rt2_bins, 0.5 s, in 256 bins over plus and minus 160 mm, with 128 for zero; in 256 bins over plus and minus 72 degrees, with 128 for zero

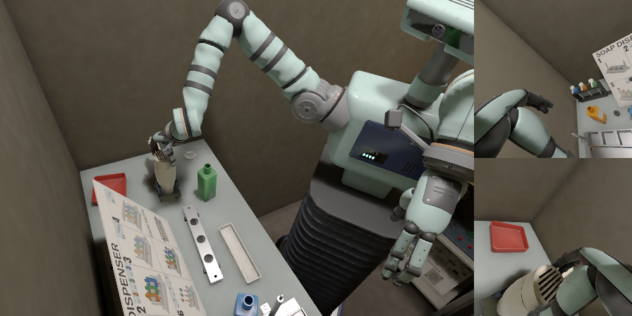R 268 -591 161, 1 0 -100, -23 -97 0, 65, tips 13 0 105, 18 78 106, 3 78 105. L 466 -36 438, 0 0 -100, -100 0 0, 81, tips 13 10 103, 18 -89 104, 3 -89 105. Base. Camera 749 -174 767, -68 -25 -69, -43 90 9

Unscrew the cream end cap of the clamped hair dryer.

0 128 128 128 128 129 91 49 128 128 128 128 128 128 128 128 128 128 128 128 128 128 128 0 128 128 128 128 128 128 128 128 128 128 128 128
